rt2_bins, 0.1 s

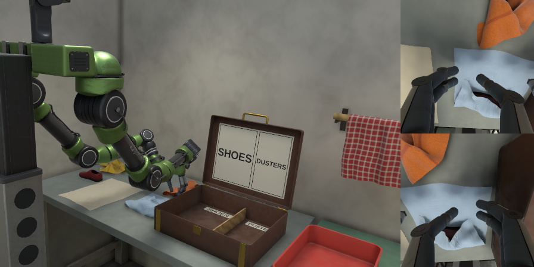R 646 -77 862, -5 0 -100, 0 -100 0, 32, tips 0 -25 146, 12 24 146, -12 24 147. L 648 77 861, -4 0 -100, 0 -100 0, 32, tips 0 25 145, 12 -24 147, -12 -24 147. Base. Camera -603 -1075 1532, 80 56 -23, 58 -81 5

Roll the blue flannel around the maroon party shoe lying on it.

0 128 128 128 128 128 128 190 128 128 128 128 128 128 128 128 128 128 128 128 128 127 128 189 128 128 128 128 128 128 128 128 128 128 128 128
